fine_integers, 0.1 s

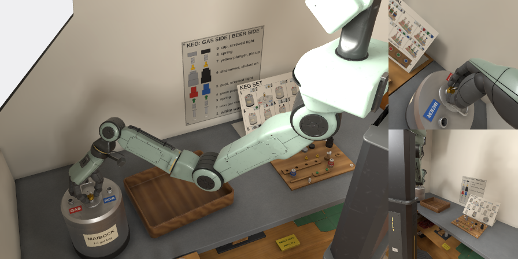R 682 333 1034, 1 0 -100, 39 92 0, 20, tips 20 36 148, 31 74 150, 9 75 150, -14 48 79. Base. Camera -234 819 2115, 51 -58 -64, -76 -64 -3
68245,33290,103363,6227,30731,4,1985,1977,3558,14828,3107,7396,15028,851,7509,14969,-1353,4825,7926,0,0,0

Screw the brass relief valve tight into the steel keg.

68208,33351,103411,6062,30826,59,1381,1976,3629,14831,3106,6816,14976,851,7027,14967,-1355,4824,7936,18,0,-1
